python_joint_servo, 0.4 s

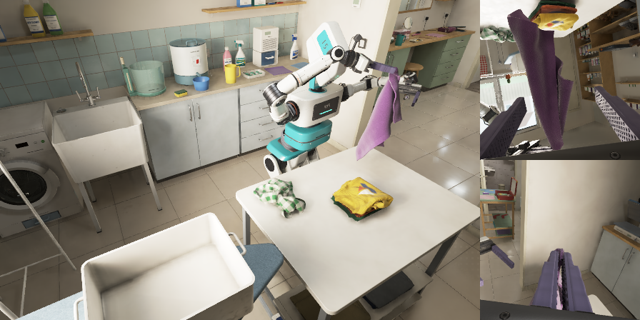R joints 144 40 -87 101 -67 45 26, 430 26 563, 58 78 -26, 80 -59 1, 7. L joints 116 99 -95 107 -19 67 -61, 394 291 337, 36 -92 -17, 93 36 0, 103. Torso joints 261. Base. Camera 1058 -1193 952, -68 45 -57, 57 82 -3
right.servo_j([2.514, 0.697, -1.522, 1.754, -1.172, 0.783, 0.456])
right.gripper.move(0.007)
left.servo_j([2.033, 1.733, -1.656, 1.873, -0.335, 1.165, -1.067])
left.gripper.move(0.103)
torso.move(0.261)
base.move(0.000, 0.000, 0.000)

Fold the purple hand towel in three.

right.servo_j([2.477, 0.662, -1.465, 1.685, -1.119, 0.887, 0.191])
